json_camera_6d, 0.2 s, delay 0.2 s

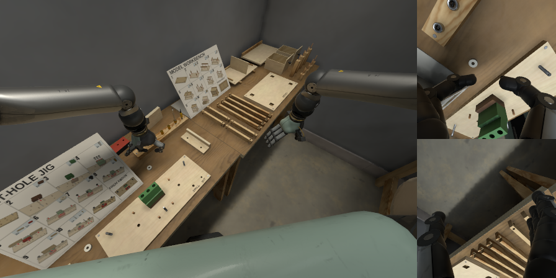R 354 2 760, 0 59 80, -99 13 -9, 126, tips 0 -75 145, 23 74 147, 0 74 147, -23 74 147. L -261 57 729, 0 59 81, 100 1 -1, 31, tips 0 27 129, 23 -103 129, 0 -22 131, -23 -102 129. Base. Head -9 53. Camera 734, 0 -59 -80
{"right": {"position": [0.354, 0.002, 0.760], "rotation": [0.158, 0.795, -0.586, -0.987, 0.127, -0.094], "gripper": 0.126, "thumb": [0.000, -0.075, 0.145], "index": [0.023, 0.074, 0.147], "middle": [0.000, 0.074, 0.147], "ring": [-0.023, 0.074, 0.147]}, "left": {"position": [-0.261, 0.057, 0.729], "rotation": [0.016, -0.809, 0.588, 1.000, 0.013, -0.009], "gripper": 0.031, "thumb": [0.000, 0.027, 0.129], "index": [0.023, -0.103, 0.129], "middle": [0.000, -0.022, 0.131], "ring": [-0.023, -0.102, 0.129]}, "base": [0.000, 0.000, 0.000], "head": [-0.157, 0.931]}

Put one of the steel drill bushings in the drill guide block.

{"right": {"position": [0.354, 0.002, 0.760], "rotation": [0.158, 0.796, -0.585, -0.987, 0.128, -0.093], "gripper": 0.126, "thumb": [0.000, -0.075, 0.145], "index": [0.023, 0.074, 0.147], "middle": [0.000, 0.074, 0.147], "ring": [-0.023, 0.074, 0.147]}, "left": {"position": [-0.292, 0.046, 0.757], "rotation": [-0.149, -0.802, 0.578, 0.989, -0.120, 0.087], "gripper": 0.027, "thumb": [0.000, 0.024, 0.129], "index": [0.023, -0.102, 0.129], "middle": [0.000, -0.020, 0.130], "ring": [-0.023, -0.103, 0.129]}, "base": [0.000, 0.000, 0.000], "head": [-0.157, 0.931]}
